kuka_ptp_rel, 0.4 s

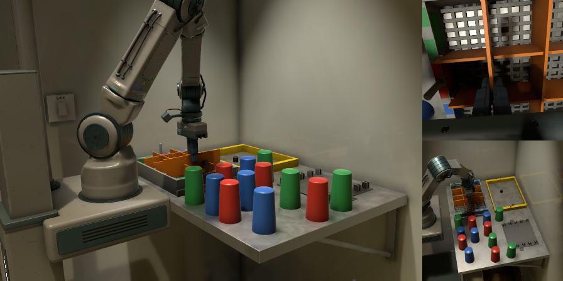R joints -136 -30 -108 137 -46 42 62, 375 100 80, 0 0 -100, -1 100 0, 3. Torso joints 572. Base. Camera -287 -1002 413, 54 81 -21, 83 -56 -3

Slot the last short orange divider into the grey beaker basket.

PTP_REL {A1 -4.54, A2 -1.78, A3 -5.56, A4 1.13, A5 -4.87, A6 -3.07, A7 4.05}
GRIP(0.0)
